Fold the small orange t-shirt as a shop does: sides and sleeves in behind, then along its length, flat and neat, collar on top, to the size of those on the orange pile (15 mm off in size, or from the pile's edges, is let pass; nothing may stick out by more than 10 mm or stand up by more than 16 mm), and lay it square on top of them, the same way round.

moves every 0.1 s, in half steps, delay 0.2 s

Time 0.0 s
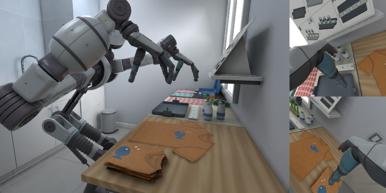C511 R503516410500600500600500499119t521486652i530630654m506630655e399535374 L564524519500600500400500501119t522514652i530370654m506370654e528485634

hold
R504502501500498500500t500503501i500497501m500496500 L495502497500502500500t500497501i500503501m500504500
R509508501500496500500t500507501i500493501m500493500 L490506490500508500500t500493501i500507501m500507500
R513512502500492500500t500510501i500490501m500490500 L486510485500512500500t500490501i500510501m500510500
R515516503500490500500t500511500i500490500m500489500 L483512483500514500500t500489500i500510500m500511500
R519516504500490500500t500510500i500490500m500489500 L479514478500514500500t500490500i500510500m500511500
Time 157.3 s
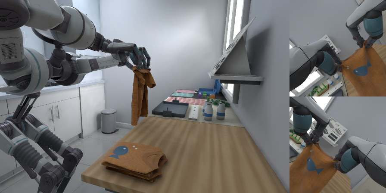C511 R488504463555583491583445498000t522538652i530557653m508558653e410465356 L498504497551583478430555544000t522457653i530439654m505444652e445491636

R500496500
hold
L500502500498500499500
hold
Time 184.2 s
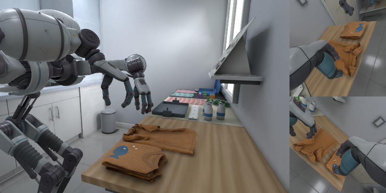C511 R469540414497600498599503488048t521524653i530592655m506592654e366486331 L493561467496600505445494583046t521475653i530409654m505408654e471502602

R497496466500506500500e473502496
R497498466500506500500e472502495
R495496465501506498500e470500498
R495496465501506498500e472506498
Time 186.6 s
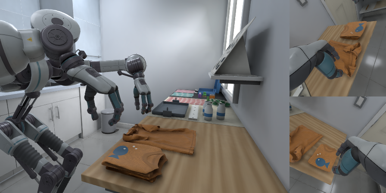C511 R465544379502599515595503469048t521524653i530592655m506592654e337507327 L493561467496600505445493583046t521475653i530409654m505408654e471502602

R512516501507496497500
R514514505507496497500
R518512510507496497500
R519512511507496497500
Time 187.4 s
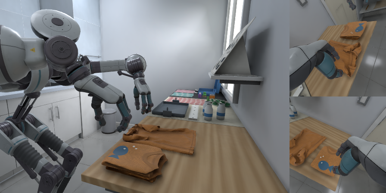C511 R471550381503597526596504474048t521524653i530592655m506592654e338500328 L493561467496600505445493583046t521475653i530409654m505408654e471502602

R525508524504492498500
R526508525505492496500
R527506528505492496500
R526504530504492498500
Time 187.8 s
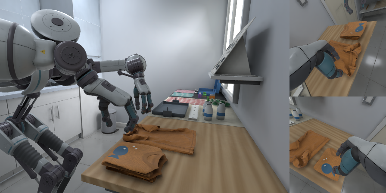C511 R476553386502596529598505479048t521524653i530592655m506592654e344487329 L493561467496600506445493583046t521475653i530409654m505408654e471502602

R527504531501492498500
R529502532501492498500
R528502534501490498500
R525500534501490498500
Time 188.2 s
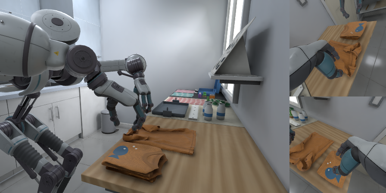C511 R482554392501595532599504485048t521524653i530592655m506592654e353477332 L493561467496600506445493583046t521475653i530409654m505408654e471502602

R525498534499490497500
R526496533499490497500
R525496534499490497500
R525496534499490497500
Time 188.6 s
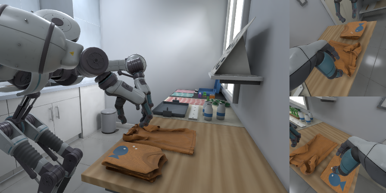C511 R488554400500595532600503493048t521524653i530592655m506592654e362470335 L493561467496600506445493583046t521475653i530409654m505408654e471502602

R525494534497490498500
R523494533497492498500
R522494532495492497500
R520494531494490498500
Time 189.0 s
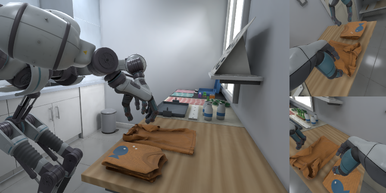C511 R493553407499595530600501500048t521524653i530592655m506592654e371465339 L493561467496600506445493583046t521475653i530409654m505408654e471502602

R521492529496490499500
R520492528496492499500
R519492525495492497500
R517492524495492497500
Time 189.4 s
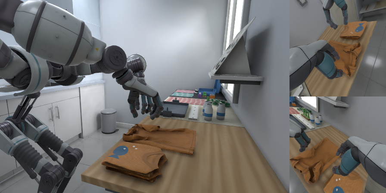C511 R497551413498596526600501507048t521524653i530592655m506592654e379461343 L493561467496600506445493583046t521475653i530409654m505408654e471502602

R516492523494492498500
R516490523494492498500
R515490520494494498500
R515492517493494500500
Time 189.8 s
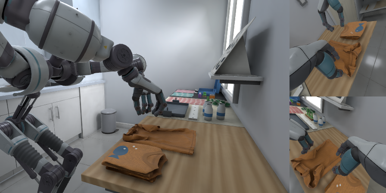C511 R501550418498597522599500513048t521524653i530592655m506592654e384458347 L493561467496600506445493583046t521475653i530409654m505408654e471502602

R513492516491494499500
R511492515492494497500
R511492512494496498500
R512492511494496498500
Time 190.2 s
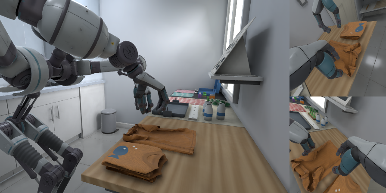C511 R504548422497599517598500518048t521524653i530592655m506592654e389454351 L493561467496600506445493583046t521475653i530409654m505408654e471502602

R510492510494496498500
R509492508493496500500
R509492508493496500500
R508492506494496498500
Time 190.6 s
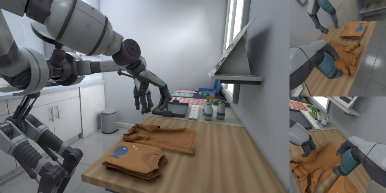C511 R507546424498599512598499521048t521524653i530592655m506592654e392451354 L493561467496600506445493583046t521475653i530409654m505408654e471502602

R508494506494496498500
R507494505494498498500
R507494505496498499500
R505492503496498499500
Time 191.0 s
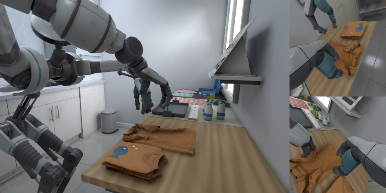C511 R508545425498600507597500524048t521524653i530592655m506592654e395449356 L493561467496600505445493583046t521475653i530409654m505408654e471502602

R506494502496498499500
R504496501496498499500
R503496502
R503496502497500498500
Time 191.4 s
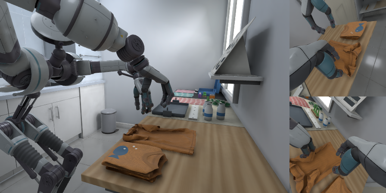C511 R510543426499600503597500525048t521524653i530592655m506592654e396447358 L493561467496600505445493583046t521475653i530409654m505408654e471502602

hold
R502498501497498501500
hold
R503498499
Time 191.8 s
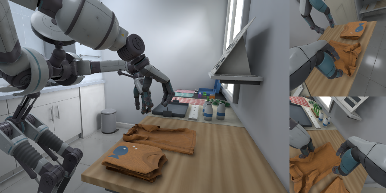C511 R511543426500600501597500526048t521524653i530592655m506592654e396446360 L493561467496600505445493583046t521475653i530409654m505408654e471502602

hold
hold
hold
hold
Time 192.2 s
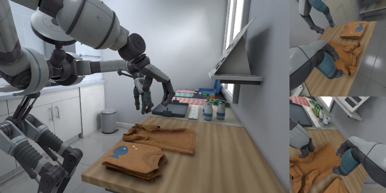C511 R511542426499600500596501527048t521524653i530592655m506592654e397446360 L493561467496600505445493583046t521475653i530409654m505408654e471502602

hold
R501500503
R502498504
hold
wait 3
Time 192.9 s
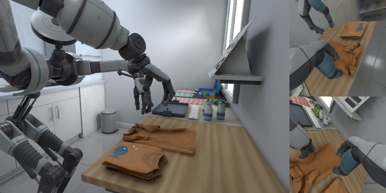C511 R511542427499600500596501527048t521524653i530592655m506592654e397446360 L493561467496600505445493583046t521475653i530409654m505408654e471502602

R499500497
R499498494498502499500
R498496489
R496492485498502499500
R496490478498502499500
R495488472498504499500e482494495
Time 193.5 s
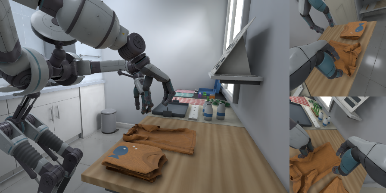C511 R511542425500600500597500526048t521524653i530592655m506592654e396445360 L493561467496600505445493583046t521475653i530409654m505408654e471502602

R494486467497504498500e479492495
R492484463497504498500e475490495
R491482457496506499500
R489482453496506499500
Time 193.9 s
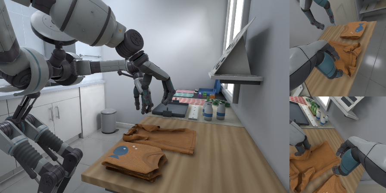C511 R510539420501600498597499523048t521524653i530592655m506592654e392445358 L493561467496600505445493583046t521475653i530409654m505408654e471502602

R486480449497506498500e465496488
R484480445497508498500e461492490
R482476441494508498500e456492489
R479476439494508498500e456496487
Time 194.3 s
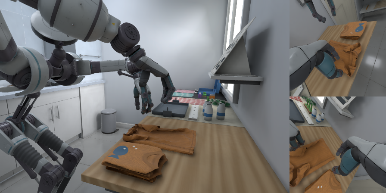C511 R508536410502600496598499520048t521524653i530592655m506592654e385444356 L493561467496600505445493583046t521475653i530409654m505408654e471502602

R477476438495508497500e451498486
R474478436497508498500e450500485
R471478434496510499500e448504484
R469478432496510499500e447504485
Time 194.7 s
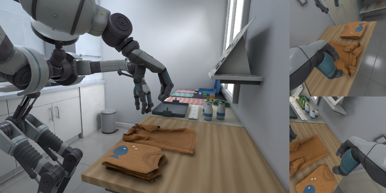C511 R504530397504600493599497514048t521524653i530592655m506592654e375443353 L493561467496600505445494583046t521475653i530409654m505408654e471502602

R466480433497508498500e444506486
R465480435498508499500e444510483
R462482435498510499500e444512483
R459488436498510499500e445516484
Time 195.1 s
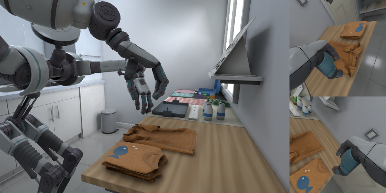C511 R497526383505599490600496507048t521524653i530592655m506592654e363444349 L493561467496600505445494583046t521475653i530409654m505408654e471502602

R460490438498508499500e445520484
R458492442500508500500e445524484
R458496444500508500500
R458500449502508501500
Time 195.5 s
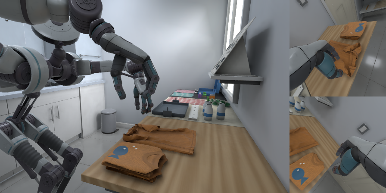C511 R489523369506599490600494501048t521524653i530592655m506592654e351449345 L493561467496600505445494583046t521475653i530409654m505408654e471502602

R457504453502506501500
R461508458502504501500
R462510464503504502500
R464512468503504502500
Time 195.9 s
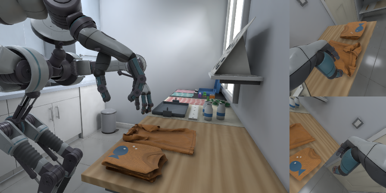C511 R480523358506599491600494496048t521524653i530592655m506592654e339457340 L493561467496600505445494583046t521475653i530409654m505408654e471502602

R466516472504504501500
R469518478504502501500e469546486
R473522483504500501500e473554483
R476524489506498502500e479554485
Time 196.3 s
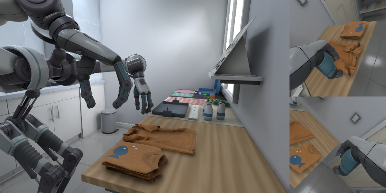C511 R472525351505600494600494493048t521524653i530592655m506592654e330465337 L493561467496600505445494583046t521475653i530409654m505408654e471502602

R482524495505498503500e486552485
R486524500505496503500e490552486
R488524506504494501500e492552487
R490524510504494501500e496554488
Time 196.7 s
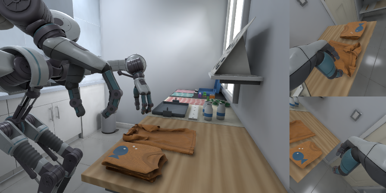C511 R467530349505600498600495493048t521524653i530592655m506592654e325477334 L493561467496600505445493583046t521475653i530409654m505408654e471502602

R494524513506494502500e499554487
R499524516505492503500e506552487
R502522521503492502500e512548489
R505520525503490502500e512550489
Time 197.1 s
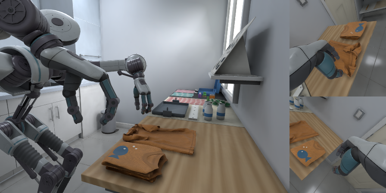C511 R465535351504600502600496498048t521524653i530592655m506592654e324488331 L493561467496600505445494583046t521475653i530409654m505408654e471502602

R507516529502490501500e517550490
R508514530502490501500e518544491
R510514531502488501500e525538493
R512514532502488501500e526532494
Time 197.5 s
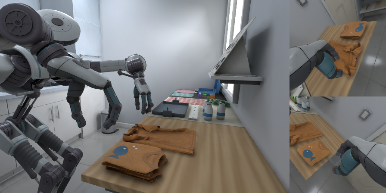C511 R465539356503600504600497504048t521524653i530592655m506592654e326498329 L493561467496600505445493583046t521475653i530409654m505408654e471502602

R512512535502488501500e525532493
R512508535502488501500e528530495
R512504535500488500500
R512504532500488500500
